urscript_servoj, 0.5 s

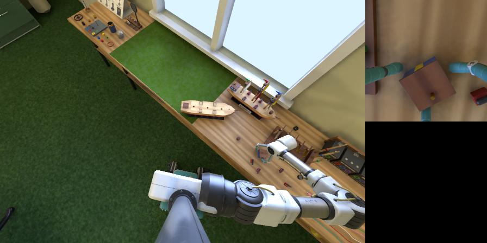R joints 46 84 -89 112 67 -54 -89, 353 -507 19, -1 0 -100, -56 83 0, 79, tips 0 -46 200, 39 23 200, -39 23 200. Torso joints 475. Base. Camera 30 -1 1194, 35 8 -93, 21 -98 -1
servoj([0.8115, 1.4706, -1.5515, 1.9484, 1.1670, -0.9359, -1.5464])
rq_move(140)
set_thumb([0.000, -0.046, 0.200])
set_index([0.039, 0.023, 0.200])
set_middle([-0.039, 0.023, 0.200])
set_torso([0.475])
set_base([0.000, 0.000, 0.0000])

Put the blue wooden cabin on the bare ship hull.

servoj([0.8106, 1.4693, -1.5520, 1.9475, 1.1646, -0.9344, -1.5445])
rq_move(164)
set_thumb([0.000, -0.041, 0.199])
set_index([0.034, 0.019, 0.199])
set_middle([-0.034, 0.019, 0.199])
